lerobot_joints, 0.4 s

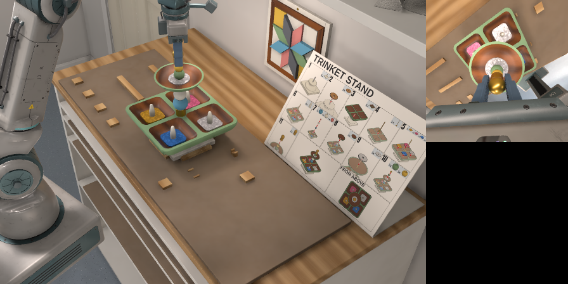R joints 22 19 24 92 -8 70 -133, 552 -28 287, 0 0 -100, -69 -73 0, 28. Torso joints 564. Base. Camera -283 -844 995, 58 49 -65, 64 -77 0
{"j1.pos": 21.6, "j2.pos": 18.9, "j3.pos": 23.5, "j4.pos": 92.4, "j5.pos": -8.1, "j6.pos": 70.5, "j7.pos": -133.0, "grip.pos": 25, "t1.pos": 564.2, "forward.pos": 0.0, "left.pos": 0.0, "turn_left.pos": 0.0}

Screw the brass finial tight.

{"j1.pos": 14.2, "j2.pos": 18.2, "j3.pos": 13.9, "j4.pos": 92.3, "j5.pos": -4.5, "j6.pos": 70.3, "j7.pos": -78.7, "grip.pos": 18, "t1.pos": 564.2, "forward.pos": 0.1, "left.pos": 0.0, "turn_left.pos": 0.0}
